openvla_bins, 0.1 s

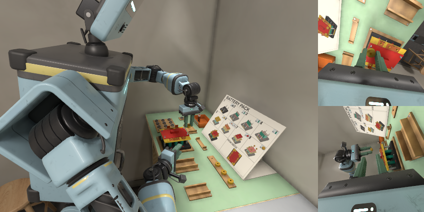R 93 202 789, 54 -34 77, 0 92 40, 28. L 169 106 968, 0 92 40, -94 14 -33, 25. Base. Camera 633, 0 -92 -40

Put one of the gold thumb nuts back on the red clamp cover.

128 128 128 128 128 128 66 128 128 128 128 97 114 34 128 128 128
